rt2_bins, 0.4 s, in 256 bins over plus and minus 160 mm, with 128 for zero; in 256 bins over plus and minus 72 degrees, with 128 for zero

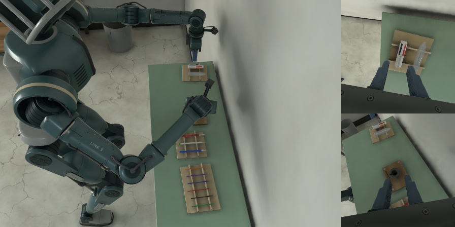R 552 -55 158, 16 64 -75, 97 -25 -1, 27. L 571 302 91, -1 0 -100, -11 -99 0, 36. Base. Camera 374 -865 1154, 4 61 -79, 100 -8 0

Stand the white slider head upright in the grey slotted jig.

0 129 124 132 128 128 128 192 140 125 116 128 127 128 170 128 128 128
